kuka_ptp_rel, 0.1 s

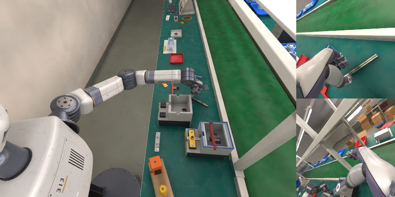R joints 38 46 -7 119 -107 52 -100, 555 -171 387, 20 97 -16, 98 -19 7, 96, tips 15 -12 123, 21 106 124, 4 106 125, -13 107 122, -28 104 102. L joints 66 47 -61 66 45 -75 55, 685 441 55, -9 -4 -99, -79 -61 10, 29, tips 15 -25 125, 21 -69 125, 4 -68 125, -13 -68 122, -28 -71 109. Torso joints 591. Camera 419 -144 774, -3 65 -76, 99 -10 -12

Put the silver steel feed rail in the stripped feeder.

L: GRIP(28.7)
